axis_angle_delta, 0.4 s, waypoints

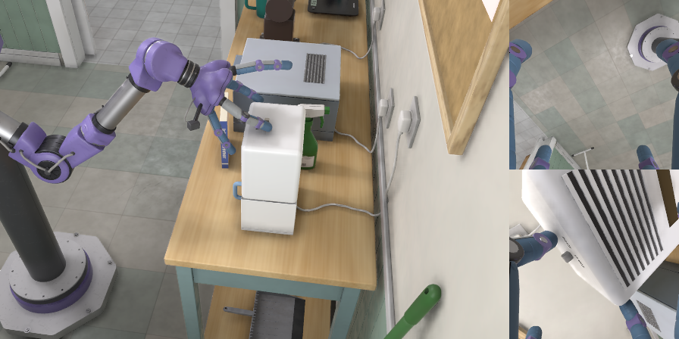R 827 -387 302, 84 -15 -52, 5 98 -21, 123, tips 0 -75 183, 130 0 170, 0 68 182, -130 0 169. L 444 406 301, 0 0 -100, 0 -100 0, 195, tips 0 110 179, 110 0 179, 0 -110 179, -110 0 179. Camera 646 -1338 1074, 12 69 -71, 99 -16 2

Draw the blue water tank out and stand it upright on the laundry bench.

right position: 0.0 -0.1 0.0; rotation: -0.71 0.47 0.52 0.5; gripper: 19.5; thumb: 0.0 -3.2 -0.3; index: -2.0 0.0 0.9; middle: 0.0 4.2 -0.4; ring: 2.0 0.0 0.9
left position: 0.0 0.0 0.0
